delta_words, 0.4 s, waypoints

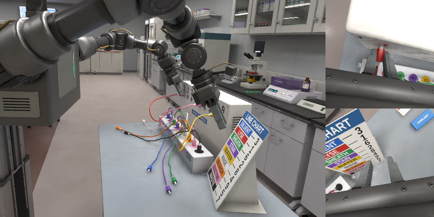R 183 226 724, 46 88 -13, -26 0 -96, 32. L 120 296 1489, 46 88 12, 25 0 -97, 15. Base. Camera 519, 1 25 97, 100 -5 0

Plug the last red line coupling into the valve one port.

R left 3 up 2 near 2 tipaway 0 L right 23 away 6 tipright 3 close 15 B500500501
